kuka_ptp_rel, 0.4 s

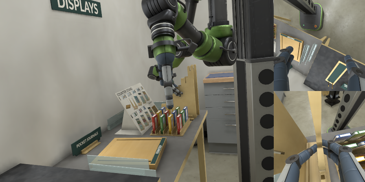R joints 53 13 58 -53 -90 -126, 176 -562 183, -63 32 -71, 42 91 3, 3, tips 0 -9 144, 12 10 146, -12 10 146. L joints 49 -6 129 -16 -103 -145, 281 461 386, 0 -26 -97, -1 97 -26, 126, tips 0 75 145, 12 -74 147, -12 -74 147. Torso joints 842. Base. Camera 295 1140 504, 10 -98 -16, -99 -9 -11

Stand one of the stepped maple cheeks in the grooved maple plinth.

R: PTP_REL {A1 -0.16, A2 -4.15, A3 14.81, A4 0.25, A5 -4.90, A6 -9.95}
R: GRIP(0.0)
L: PTP_REL {A1 0.09, A2 -0.01, A3 -0.01, A4 0.05, A5 0.04, A6 -0.05}
